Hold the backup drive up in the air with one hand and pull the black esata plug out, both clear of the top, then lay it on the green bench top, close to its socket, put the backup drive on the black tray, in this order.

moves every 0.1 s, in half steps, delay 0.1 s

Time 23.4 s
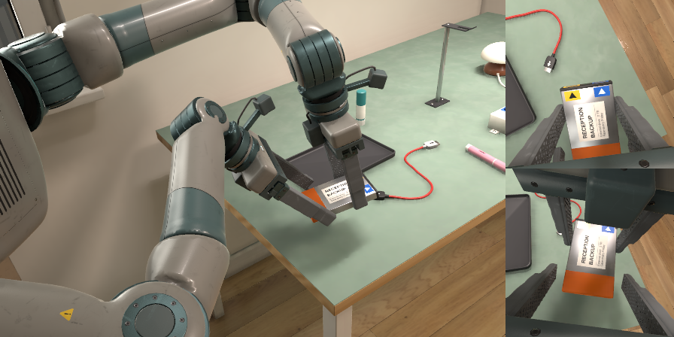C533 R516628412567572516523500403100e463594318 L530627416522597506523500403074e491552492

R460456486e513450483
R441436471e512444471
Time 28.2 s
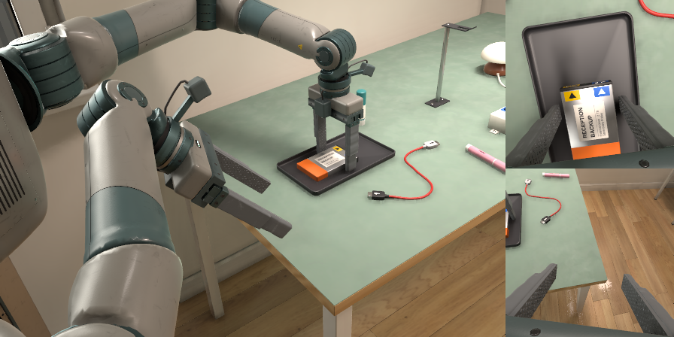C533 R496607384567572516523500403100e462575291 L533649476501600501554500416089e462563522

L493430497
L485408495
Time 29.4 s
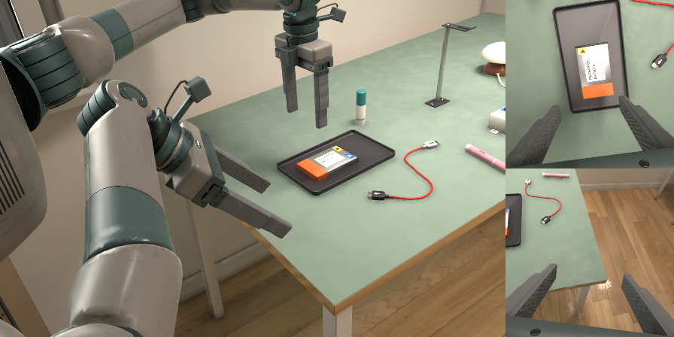C533 R496607384567572516523500403100e462575291 L516617471502600501554500416089e453560528

hold
L498498498
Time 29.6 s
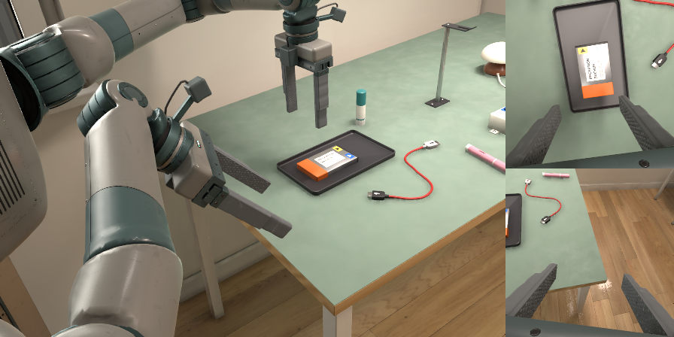C533 R496607384567572516523500403100e462575291 L516617471502600501554500416089e453560528

hold
hold
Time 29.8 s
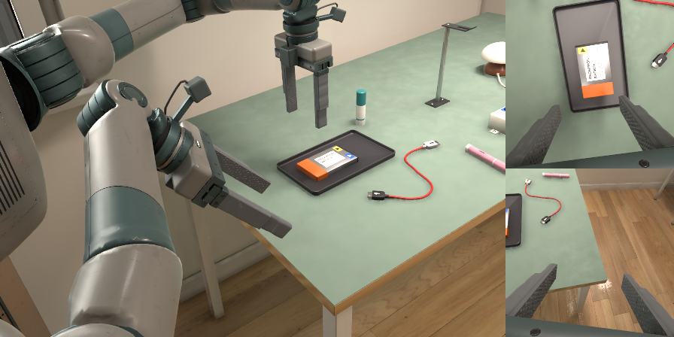C533 R496607384567572516523500403100e462575291 L516617471502600501554500416089e453560528

hold
hold
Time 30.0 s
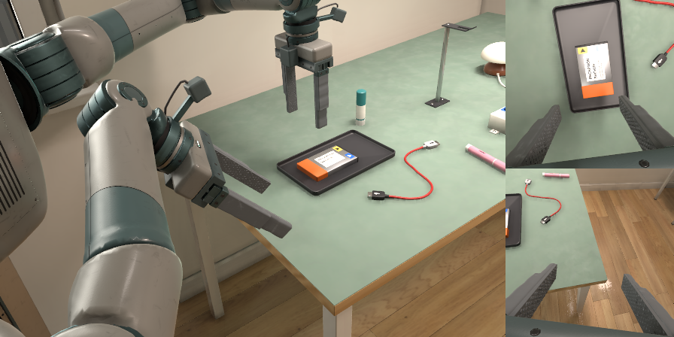C533 R496607384567572516523500403100e462575291 L516617471502600501554500416089e453560527

done
